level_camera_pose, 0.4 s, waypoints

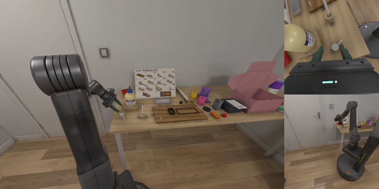R -173 451 560, 59 81 5, -14 17 -98, 57. Head -34 31. Camera 1319, 0 51 86, 100 0 0
R457613390559581505486517402057 E500500

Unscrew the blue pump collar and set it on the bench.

R459606394549587504449533420057
